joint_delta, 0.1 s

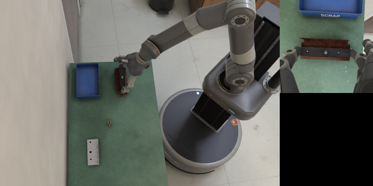R joints 55 15 0 128 23 14 48, 382 -416 896, 33 -30 -90, -67 -74 0, 123, tips 0 -76 176, 30 98 176, 0 70 178, -30 103 173. Torso joints 686. Base. Camera 962 74 2207, -39 -25 -89, -67 74 8

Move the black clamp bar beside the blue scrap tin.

R503500502500502502497485t500511501i500500500m500484501r500499501 B500500500
